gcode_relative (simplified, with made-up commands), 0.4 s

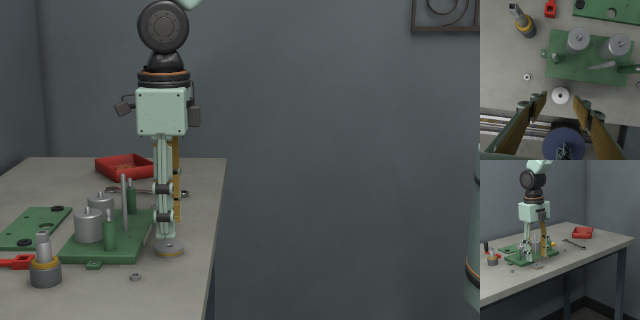R 568 -523 70, -1 -1 -100, -81 -58 1, 72. Base. Camera 1315 198 440, -78 -58 -25, -60 80 0

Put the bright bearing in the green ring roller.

G91 G1 X0.2 Y0.6 Z-5.5
